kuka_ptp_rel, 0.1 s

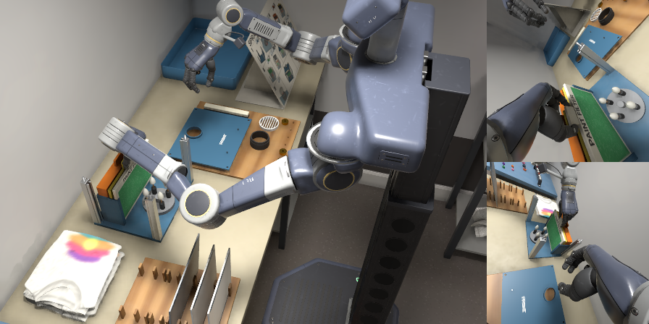R joints 46 64 -55 91 71 -87 -17, 533 -184 1083, 0 0 -100, 66 75 0, 27, tips 15 25 125, 24 67 125, 6 68 125, -10 40 66, -22 39 60. L joints 20 71 -64 47 89 -68 -80, 660 82 991, 31 1 -95, 2 100 1, 25, tips 14 -18 125, 14 -72 125, 6 -45 62, -10 -42 56, -22 -41 51. Torso joints 649. Base. Camera 54 992 2055, 20 -67 -72, -96 -28 0

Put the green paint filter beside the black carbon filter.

R: GRIP(27.2)
L: PTP_REL {A1 0.10, A2 0.17, A3 -0.84, A4 -0.12, A5 0.75, A6 0.46, A7 -0.14}
L: GRIP(10.0)
